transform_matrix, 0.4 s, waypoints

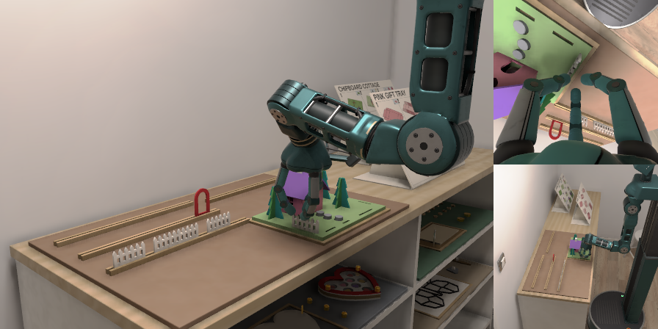R 351 -103 871, 11 -5 -99, 13 99 -3, 20, tips 0 -19 153, 16 9 152, -15 9 152. Base. Camera -107 744 1193, 56 -80 -23, -82 -57 -1
matrix: -0.986 0.126 0.114 0.351 0.121 0.992 -0.049 -0.103 -0.119 -0.034 -0.992 0.871; gripper: 0.020; thumb: 0.000 -0.019 0.153; index: 0.016 0.009 0.152; middle: -0.015 0.009 0.152
base: 0.000 0.000 0.000

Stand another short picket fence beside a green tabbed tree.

matrix: -0.991 -0.102 0.081 0.434 -0.100 0.995 0.027 0.026 -0.083 0.019 -0.996 0.899; gripper: 0.024; index: 0.018 0.010 0.152; middle: -0.017 0.010 0.152
